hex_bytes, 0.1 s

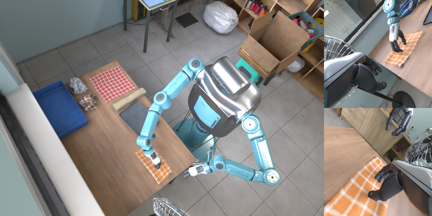R 148 1489 418, 0 100 0, 67 0 -74, 40, tips 15 19 125, 21 74 125, 4 74 125. L 355 1387 320, -16 99 -6, 94 17 31, 30, tips 15 -24 124, 22 -69 125, 4 -70 125. Base. Camera 1505, 12 87 48, 99 -13 0

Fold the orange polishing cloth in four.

800800800800800800B6280080D800800800800800800800800800800800800800B00800800800800800800800800800800800800
